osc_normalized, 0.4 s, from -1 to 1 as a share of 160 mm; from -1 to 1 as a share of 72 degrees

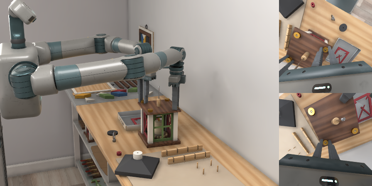R 769 -77 196, 0 0 -100, 52 85 0, 22. L 641 52 197, 0 0 -100, -60 80 0, 22. Base. Camera 89 -1940 918, 25 92 -31, 97 -26 -1

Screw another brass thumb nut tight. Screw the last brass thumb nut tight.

[0.001, 0.004, -0.001, 0.002, -0.006, -0.661, 1.00, 0.000, 0.000, 0.000, 0.006, 0.004, -0.659, 1.00, 0.000, 0.000, 0.000]
